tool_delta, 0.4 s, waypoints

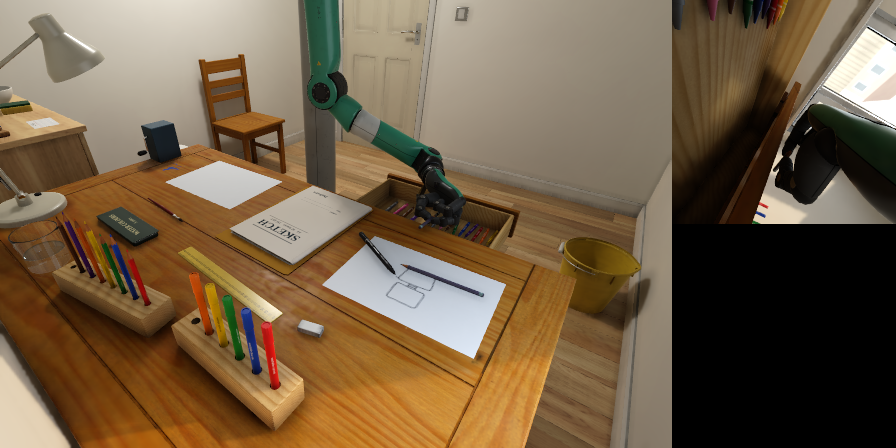R 230 458 746, -61 11 -78, 79 0 -62, 0, tips 25 46 132, 27 69 135, 9 56 79. Camera 580, 0 53 85, 100 0 0

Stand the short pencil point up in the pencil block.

R461494509500530499500t501507497i502493496m500500500
